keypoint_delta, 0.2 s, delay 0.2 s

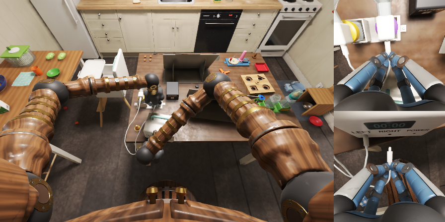R -74 891 273, 7 93 35, 54 26 -80, 0, tips 0 -7 179, 10 1 179, 0 11 180, -10 2 181. L -80 818 587, 0 98 21, 75 -13 64, 0, tips 0 7 182, 9 -3 183, -2 -10 182, -11 -1 182. Base. Head 0 57. Camera 938, 0 84 54, 100 0 0

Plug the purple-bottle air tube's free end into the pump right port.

R500500501t500526482i464499472m500461471r540498469 L499499509500500501500500501t500469480i456503467m502543467r542501468 B500500500 E499500
